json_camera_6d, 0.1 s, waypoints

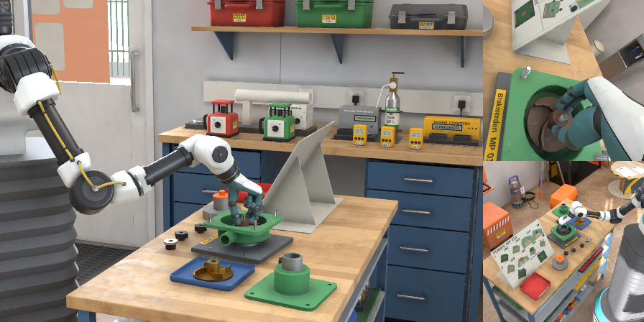R 6 154 1887, -1 98 20, 83 -11 55, 21, tips 15 28 124, 24 65 126, 6 64 125, -10 41 57, -22 41 52. Base. Camera 615, 1 -98 -20
{"arm": {"position": [0.006, 0.154, 1.887], "rotation": [-0.557, -0.173, 0.812, 0.831, -0.105, 0.547], "gripper": 0.021, "thumb": [0.015, 0.028, 0.124], "index": [0.024, 0.065, 0.126], "middle": [0.006, 0.064, 0.125], "ring": [-0.010, 0.041, 0.057], "little": [-0.022, 0.041, 0.052]}, "base": [0.000, 0.000, 0.000]}

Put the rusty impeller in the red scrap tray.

{"arm": {"position": [0.007, 0.117, 1.881], "rotation": [-0.563, -0.173, 0.808, 0.826, -0.109, 0.553], "gripper": 0.006, "thumb": [0.018, 0.050, 0.117], "index": [0.022, 0.052, 0.122], "middle": [0.006, 0.057, 0.122], "ring": [-0.010, 0.041, 0.056], "little": [-0.021, 0.041, 0.051]}, "base": [0.000, 0.000, 0.000]}
